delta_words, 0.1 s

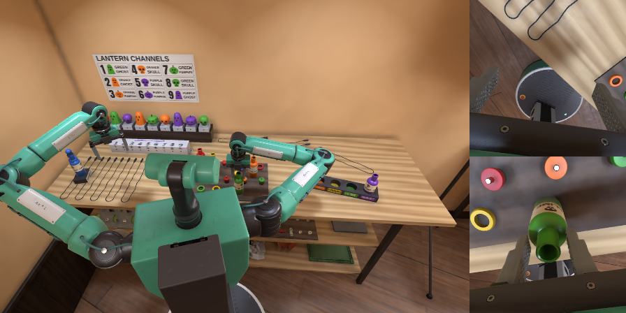R -1 882 882, 0 100 -1, 100 0 -7, 42. L -565 708 868, 0 100 0, 87 0 50, 110. Base. Camera 1010, -2 65 76, 100 2 0

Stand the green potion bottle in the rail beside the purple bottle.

R right 1 down 1 tipaway 0 close 40 L right 0 B500500500
